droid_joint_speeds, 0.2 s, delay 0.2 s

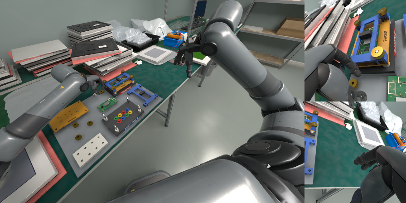R joints 25 71 3 133 67 -97 46, 504 -291 264, 0 0 -100, 100 0 0, 96, tips 17 -13 122, 29 106 123, 6 107 125, -18 107 121. L joints 45 50 -40 100 50 -64 27, 671 154 94, 6 -3 -100, -92 38 -6, 17, tips 17 -23 124, 25 -69 125, 6 -44 74, -13 -40 66. Torso joints 524. Base. Camera 125 -23 526, 63 -19 -75, -29 -96 0

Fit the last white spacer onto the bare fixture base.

[0.00, 0.00, 0.00, 0.00, 0.00, 0.00, 0.00, 0.00, 0.000, 0.000, 0.000, 0.000, 0.000, 0.000, 0.000, 0.000, 0.000, 0.000, 0.000, 0.000, 0.06, -0.11, -0.02, -0.57, 0.16, 0.26, -0.40, 0.83, 0.000, 0.000, 0.000, 0.000, 0.000, 0.000, 0.000, 0.000, 0.000, 0.000, 0.000, 0.000, 0.000, 0.000, 0.000, 0.00]
